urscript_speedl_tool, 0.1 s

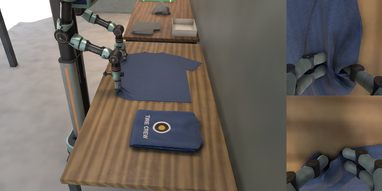R -161 907 1340, 1 100 0, 0 0 100, 24, tips 0 -18 144, 12 21 146, -12 23 146. L -174 907 1764, 1 100 0, -97 0 23, 24, tips 0 21 145, 12 -20 146, -12 -20 146. Base. Camera 924, 0 58 82, 100 0 0

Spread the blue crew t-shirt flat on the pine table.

speedl(in_tool([0.000, 0.000, 0.000, 0.00, 0.00, 0.00]), a=5) # right
rq_move(255) # right
set_thumb([0.000, 0.036, -0.014]) # right
set_index([0.000, -0.033, -0.011]) # right
set_middle([0.000, -0.035, -0.012]) # right
speedl(in_tool([0.000, 0.000, 0.000, 0.00, 0.00, 0.00]), a=5) # left
rq_move(235) # left
set_thumb([0.000, -0.052, -0.014]) # left
set_index([0.000, 0.042, -0.009]) # left
set_middle([0.000, 0.042, -0.009]) # left
set_base([0.000, 0.000, 0.00])
